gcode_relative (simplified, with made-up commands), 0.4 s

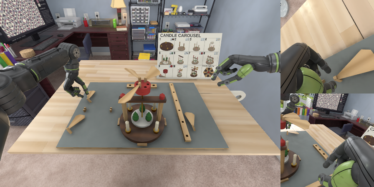R 472 -287 239, -2 55 -83, 72 59 37, 4, tips 15 33 124, 15 61 126, 7 43 74, -10 40 66, -22 39 59. L 582 302 68, -12 -50 -86, 23 -86 46, 8, tips 15 -31 124, 15 -63 125, 6 -43 74, -10 -40 66, -21 -39 59. Base. Head 0 42. Camera 107 -1 499, 74 0 -67, 0 -100 0

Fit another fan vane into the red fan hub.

T1 G91 G1 X0.0 Y1.4 Z0.3 A0.0 B0.0 C0.0 S4.7
T2 G91 G1 X0.3 Y1.6 Z-0.6
